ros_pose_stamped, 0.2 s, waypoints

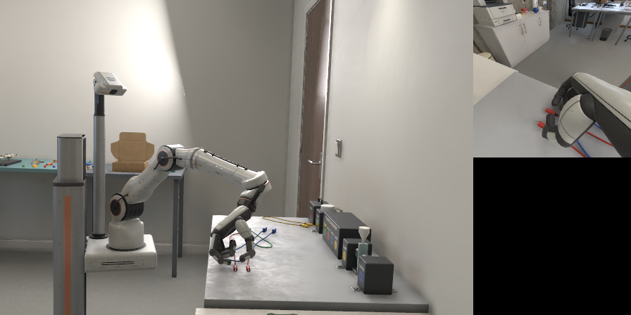R 380 -683 18, 13 -53 -84, -99 3 -17, 11, tips 24 43 155, 25 90 156, 9 62 105, -14 57 94, -30 55 85. Base. Camera 14 -2087 507, 24 96 -11, 97 -24 3
pose: {position: {x: 0.3799, y: -0.6829, z: 0.0175}, orientation: {x: 0.652, y: -0.703, z: 0.248, w: 0.139}}
gripper: {position: 0.0113}
thumb: {thumb_x: 0.0245, thumb_y: 0.0434, thumb_z: 0.1546}
index: {index_x: 0.0251, index_y: 0.0903, index_z: 0.1564}
middle: {middle_x: 0.0088, middle_y: 0.0616, middle_z: 0.1051}
ring: {ring_x: -0.0140, ring_y: 0.0569, ring_z: 0.0937}
little: {little_x: -0.0304, little_y: 0.0555, little_z: 0.0846}
base: {forward: 0.0000, left: 0.0000, turn_left: 0.000}

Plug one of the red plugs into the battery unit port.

pose: {position: {x: 0.3794, y: -0.6831, z: 0.0072}, orientation: {x: 0.652, y: -0.703, z: 0.248, w: 0.139}}
gripper: {position: 0.0114}
thumb: {thumb_x: 0.0246, thumb_y: 0.0439, thumb_z: 0.1547}
index: {index_x: 0.0248, index_y: 0.0886, index_z: 0.1564}
middle: {middle_x: 0.0087, middle_y: 0.0616, middle_z: 0.1052}
ring: {ring_x: -0.0141, ring_y: 0.0570, ring_z: 0.0939}
little: {little_x: -0.0303, little_y: 0.0550, little_z: 0.0849}
